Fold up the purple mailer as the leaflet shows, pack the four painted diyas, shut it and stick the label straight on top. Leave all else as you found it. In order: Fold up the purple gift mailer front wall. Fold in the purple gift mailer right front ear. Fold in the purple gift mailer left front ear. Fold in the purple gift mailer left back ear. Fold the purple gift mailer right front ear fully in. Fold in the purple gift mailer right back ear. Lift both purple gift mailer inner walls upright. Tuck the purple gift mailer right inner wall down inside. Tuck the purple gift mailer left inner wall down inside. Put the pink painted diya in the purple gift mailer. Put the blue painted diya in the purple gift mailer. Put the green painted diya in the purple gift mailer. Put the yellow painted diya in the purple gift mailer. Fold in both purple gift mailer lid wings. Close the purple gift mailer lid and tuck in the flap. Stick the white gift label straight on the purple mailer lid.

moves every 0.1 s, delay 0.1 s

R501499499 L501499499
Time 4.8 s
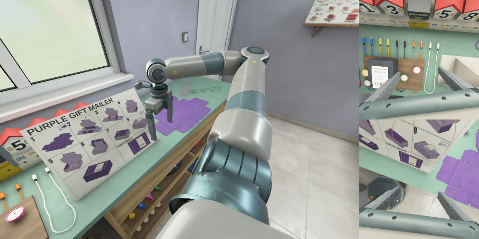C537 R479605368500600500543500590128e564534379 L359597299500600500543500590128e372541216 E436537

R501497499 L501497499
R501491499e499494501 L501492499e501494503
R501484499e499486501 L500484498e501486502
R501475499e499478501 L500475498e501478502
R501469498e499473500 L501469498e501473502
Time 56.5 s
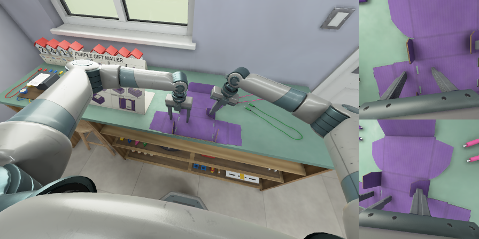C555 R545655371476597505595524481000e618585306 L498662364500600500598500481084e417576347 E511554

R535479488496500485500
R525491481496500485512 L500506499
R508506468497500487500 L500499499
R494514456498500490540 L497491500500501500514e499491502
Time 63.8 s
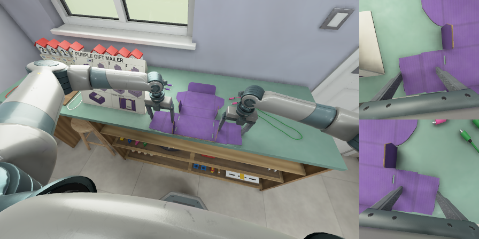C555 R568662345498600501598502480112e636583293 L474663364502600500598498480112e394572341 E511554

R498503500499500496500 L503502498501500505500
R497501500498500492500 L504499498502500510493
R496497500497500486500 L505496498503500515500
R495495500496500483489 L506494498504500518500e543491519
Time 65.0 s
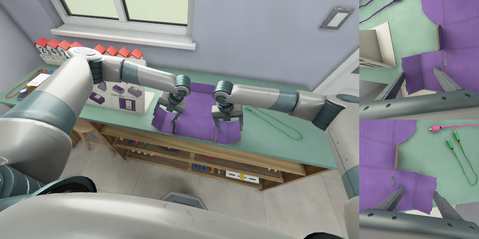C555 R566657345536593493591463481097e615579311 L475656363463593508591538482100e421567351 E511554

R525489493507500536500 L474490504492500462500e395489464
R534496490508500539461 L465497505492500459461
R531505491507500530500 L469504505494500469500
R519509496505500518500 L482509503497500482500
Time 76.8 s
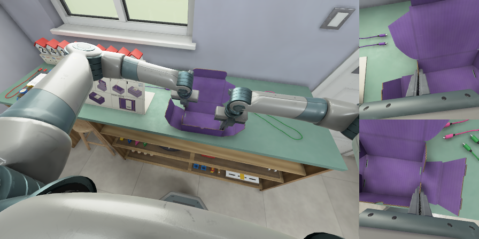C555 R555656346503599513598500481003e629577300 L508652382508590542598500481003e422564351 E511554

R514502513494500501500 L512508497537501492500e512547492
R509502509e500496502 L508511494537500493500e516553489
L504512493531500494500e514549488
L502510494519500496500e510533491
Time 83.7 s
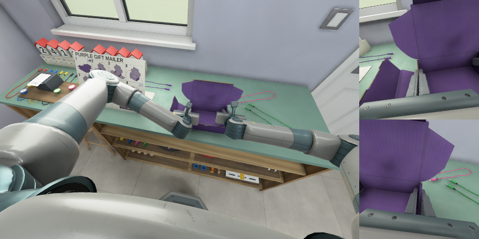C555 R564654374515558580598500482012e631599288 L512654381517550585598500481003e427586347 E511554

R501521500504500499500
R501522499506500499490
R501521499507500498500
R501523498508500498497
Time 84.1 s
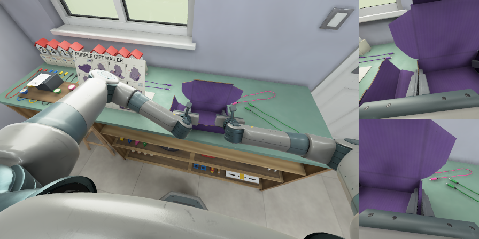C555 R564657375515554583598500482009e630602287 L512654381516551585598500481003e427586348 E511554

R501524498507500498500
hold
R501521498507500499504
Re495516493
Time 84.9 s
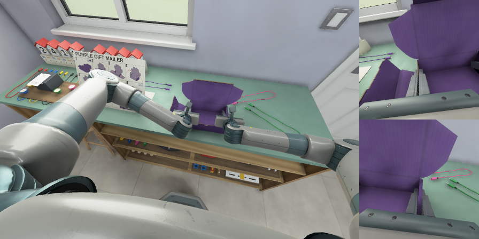C555 R565658375515553583598500482009e630602287 L512654381517550585598500481003e427586348 E511554

hold
R500513499503500500500
R500507499498500501500 L499505501499500500518
R499504499498500501500
hold
L498501500
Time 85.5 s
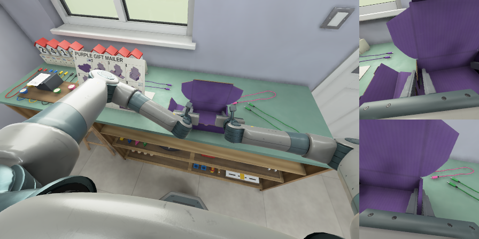C555 R564658374514556581598500483010e630601287 L512654380517551584598499481021e426586347 E511554

L497498497500499501504
L493486478e500498500
L488472460499500501503e498494501
L485457456494500500500e489481504
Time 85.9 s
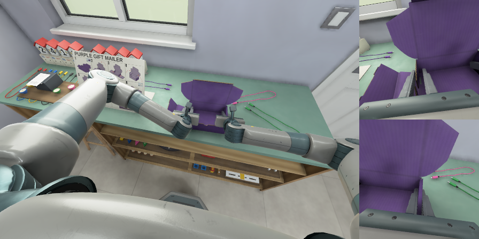C555 R564658374514557581599501483009e630601286 L512653378517552584598499481025e427586346 E511554

L483449468487500500500e478465507
L481443489478500500500e464445507
L480441504472501499506e451432503
L472447516474501495500e434439492
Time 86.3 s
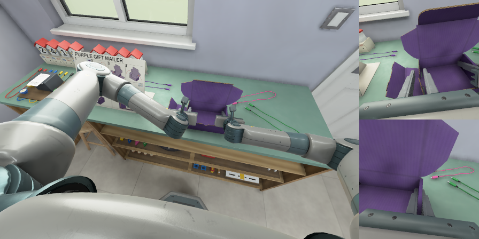C555 R564659374514557581598501482009e630601286 L507638366518562576598496480028e420576348 E511554

L463457523480501489504e421454478
L450474530488500484500
L441489535495500480500
L438507536499499480500
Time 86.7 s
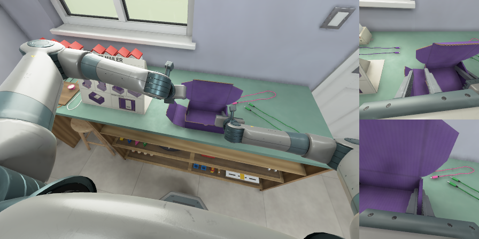C555 R564658374514557581598501482009e630601286 L493622374528577557596478482038e386558338 E511554

L441522533501499483500e428516444
L452539528501499488500
L465552523500500492503
L486558516
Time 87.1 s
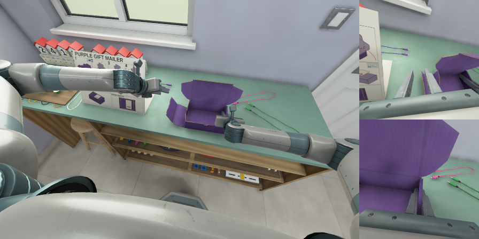C555 R564659374514557581598501482009e631601286 L476628385541571558591462483038e369563323 E511554

L506554510500500498500
L522539502e523528514
L528523497
L522509496
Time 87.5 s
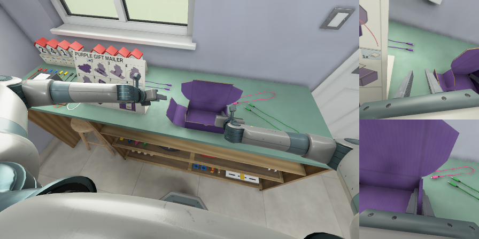C555 R564659374514557581598501482009e630601286 L474647389544569557589458483041e369574322 E511554

hold
L503500498
hold
hold
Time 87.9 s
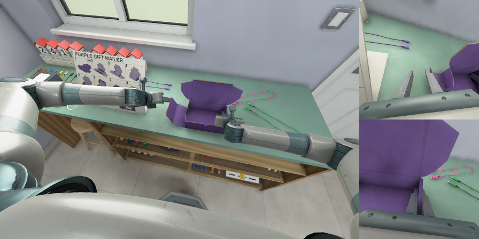C555 R564659374514557581598501482009e630601286 L479649388543569558589458483041e373576325 E511554

hold
hold
L501499499
L501498499
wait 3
L508504497
L516507495500500499500
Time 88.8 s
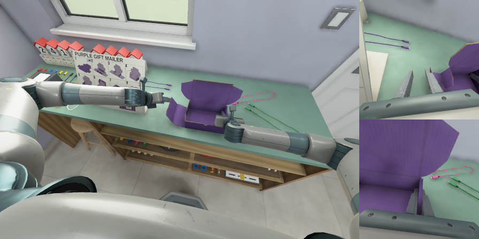C555 R564659374514557581598501482009e630601286 L480649388543569558589458483041e373576325 E511554

L524500494
L527488494
L531478493e521494518
L535476491e524494519
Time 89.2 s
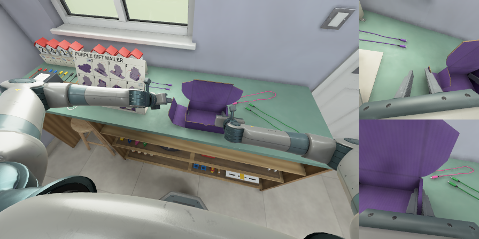C555 R564659374515557581598500481009e630601286 L485649387543569558589458484039e378579327 E511554

L537481492
L541487491
R501502500502500499500 L545497491
L545505491e542513519
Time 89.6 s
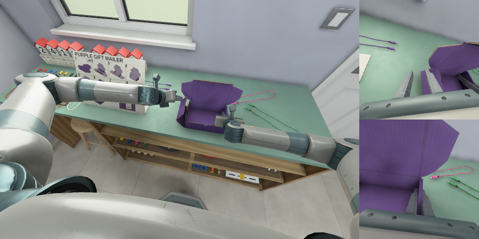C555 R564659374515557581598501482009e630601287 L500642385544569558589457484041e390579335 E511554

L540511492
L532515494502499501500
L519519496504498505500
L509520498506498509492
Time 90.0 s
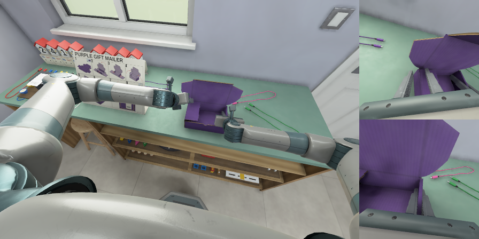C555 R564659374515557581598500482009e630601287 L512645383544568558589457484041e399583339 E511554

L502518500508498513500
L499516501508498515483
L498515501509499516500e531505508
L498514501509499516490e530504507
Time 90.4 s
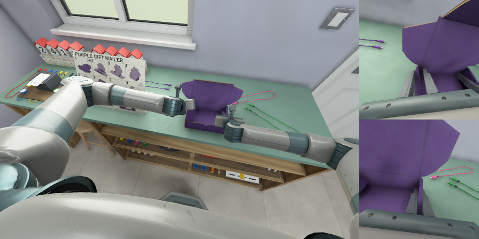C555 R564659374516557581598500481009e630601287 L514651383531568566595473483026e411588342 E511554

L496511502510499515492e527505505
L496512502510499513490e524507503
L495513502510500511500
L496513502509500509492
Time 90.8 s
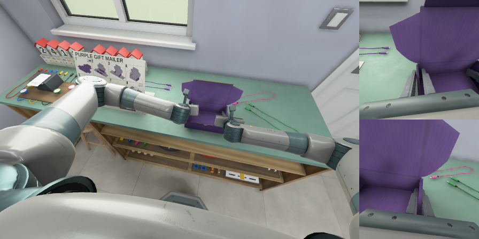C555 R564659374515557581598500481009e629601287 L513653383520564574598490482017e418589344 E511554

L497512502505500506492
L498510502502500503500
hold
L498509501
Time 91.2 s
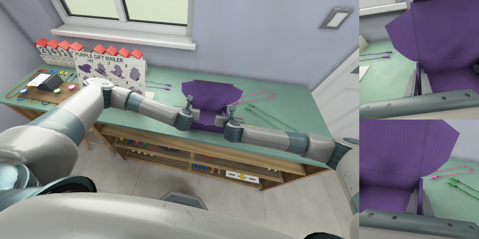C555 R564659374515557581598500481009e629601287 L513654384515558580598499482011e422592344 E511554

L498512500500500500496
L498517500502500500504
L498521500504499500500
R500502500 L497524500505500499500
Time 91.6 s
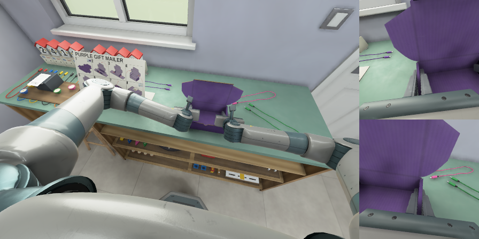C555 R564659374515557581598500481009e629601288 L512655384516556581598500481010e422593344 E511554

L497521500507500499500
L497522499508500498500e503519491
L497521500510500498500
hold
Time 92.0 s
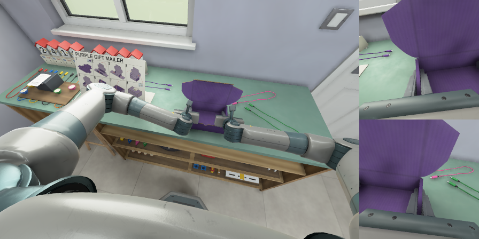C555 R564659375515557581598500481009e630602288 L512659384515555582598500482010e423596343 E511554

hold
hold
hold
R499501501501499500500 L497510500504500499500
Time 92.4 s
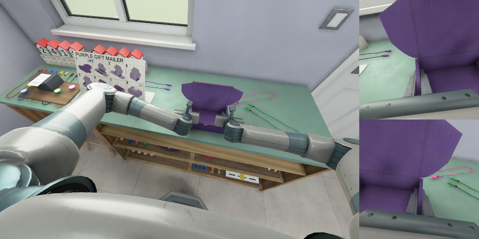C555 R564659375516557581598500481009e630602288 L513659384516554582598500482010e423596343 E511554

R497500502 L498502500499500500500
R497494502501498500500 L498495500499500501500
R498489501 L499489500
R498485499 L500484500501500500500e500490504
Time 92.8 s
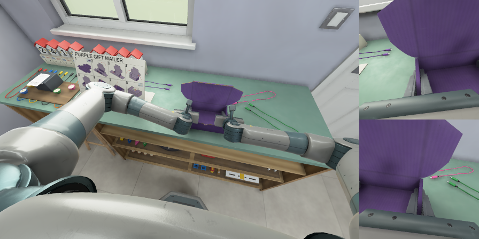C555 R564659374515557581598500482009e629601287 L512659383515557581598500482010e422595342 E511554

R498485497 L500484498
R498490498 L500489499
hold
hold
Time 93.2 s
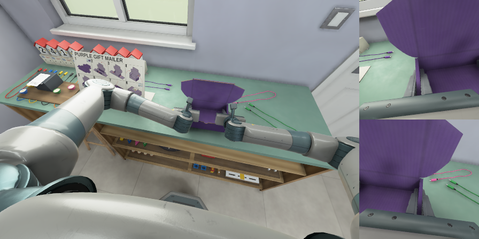C555 R564654374515556581598500482009e630600287 L512654383515556581598500482010e422592343 E511554

hold
hold
hold
B499506496
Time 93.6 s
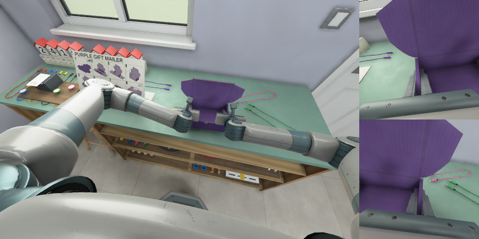C555 R564654374515556581598500482009e630600287 L512654383515556581598500482010e422592343 E511554

B499516490
L499498500500500499500 B498528482
B498539475
B497549469
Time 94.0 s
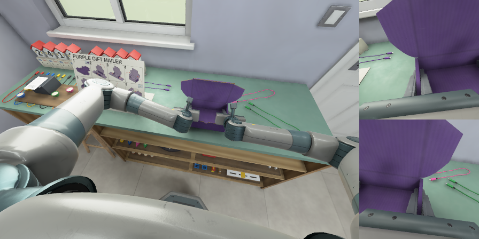C555 R563654374515556581598500482009e630600288 L511654383515556581598501482010e422592342 E511554

L498499500 B497557464
R498499499 B497562460
B497567456
B497569455
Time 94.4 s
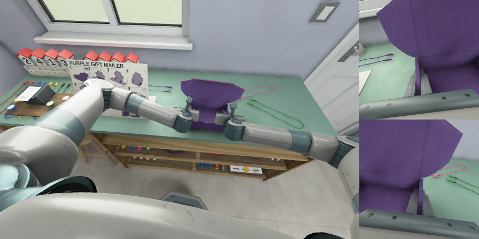C555 R563654374515556581598500482009e632600289 L512654383515556581598500482010e423592342 E511554

B497570455
B497567456
B498564458
B498557463
